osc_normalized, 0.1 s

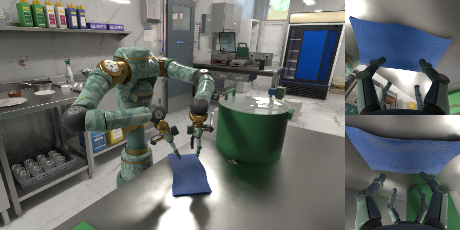R 371 -141 95, 33 27 -90, -75 65 -8, 51, tips 0 -31 96, 0 31 97. L 412 -82 96, -2 -6 -100, 78 -63 2, 51, tips 0 31 96, 0 -31 96. Camera 784 -718 495, -57 75 -33, 80 61 1

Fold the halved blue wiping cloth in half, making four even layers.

[-0.013, 0.012, -0.004, 0.045, 0.010, -0.060, -0.24, 0.000, 0.000, 0.000, 0.000, 0.000, 0.000, 0.022, -0.003, -0.002, 0.007, 0.012, -0.080, -0.24, 0.000, 0.000, 0.000, 0.000, 0.000, 0.000]
